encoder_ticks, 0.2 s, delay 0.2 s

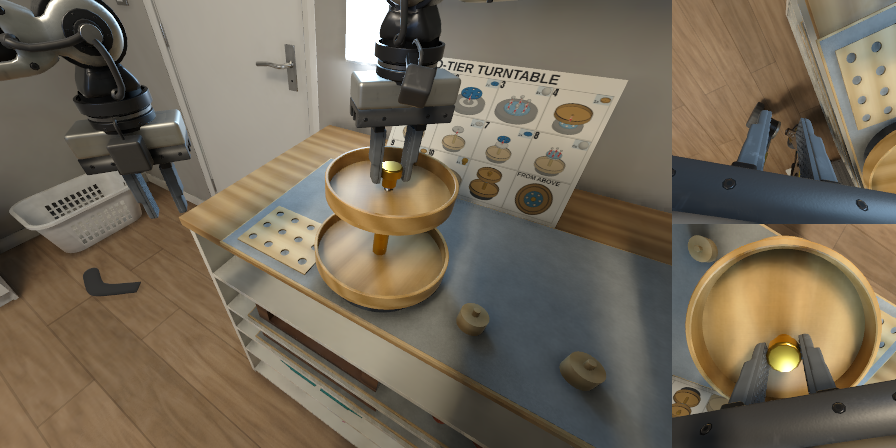R joints 123 24 -112 88 -60 85 51, 462 -94 215, 0 0 -100, -9 100 0, 31. L joints 112 46 -104 97 -75 90 -114, 460 220 171, 0 0 -100, 30 -95 0, 27. Torso joints 390. Base. Camera 124 -4 421, 75 -4 -66, -5 -100 0
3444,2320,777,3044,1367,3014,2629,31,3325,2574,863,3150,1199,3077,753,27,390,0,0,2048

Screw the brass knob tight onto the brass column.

3500,2298,693,3047,1428,2963,3174,23,3324,2573,862,3150,1198,3075,754,27,391,0,0,2048
